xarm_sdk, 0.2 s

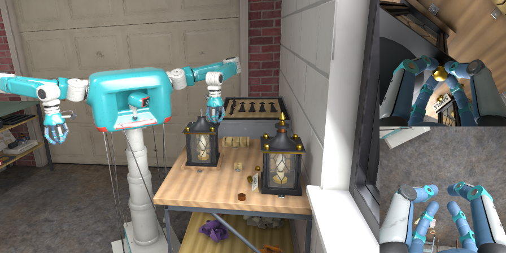R 317 -376 226, 0 0 -100, 40 -92 0, 22, tips 0 -18 123, 18 0 124, 0 18 124, -17 0 123. L 339 370 208, 0 1 -100, -77 64 1, 16, tips 0 13 122, 17 0 123, 0 -17 123, -13 0 122. Base. Camera 1685 -244 645, -90 32 -30, 35 94 -6
right.set_servo_cartesian([316.6, -376.3, 226.1, -179.9, -0.1, 23.3])
right.set_gripper_position(151)
right.move_thumb(0.0, -17.8, 123.2)
right.move_index(18.3, 0.0, 123.5)
right.move_middle(0.0, 18.0, 123.6)
right.move_ring(-17.4, 0.0, 123.1)
left.set_servo_cartesian([338.5, 370.3, 207.7, 179.6, 0.1, -129.8])
left.set_gripper_position(111)
left.move_thumb(0.0, 12.8, 121.5)
left.move_index(17.3, 0.0, 123.0)
left.move_middle(0.0, -17.0, 122.7)
left.move_ring(-12.8, 0.0, 122.2)
base.move(0.0, 0.0, 0.0)

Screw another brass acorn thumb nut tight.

right.set_servo_cartesian([316.7, -376.9, 225.7, -179.9, -0.1, 23.3])
right.move_thumb(0.0, -18.4, 122.6)
right.move_index(18.2, 0.0, 123.6)
right.move_middle(0.0, 17.9, 123.7)
right.move_ring(-17.8, 0.0, 123.2)
left.set_servo_cartesian([339.8, 368.5, 208.7, 179.5, 0.1, -128.4])
left.set_gripper_position(133)
left.move_thumb(0.0, 14.9, 121.0)
left.move_index(19.3, 0.0, 122.4)
left.move_middle(0.0, -19.6, 122.1)
left.move_ring(-14.9, 0.0, 121.7)
base.move(0.1, 0.0, 0.0)
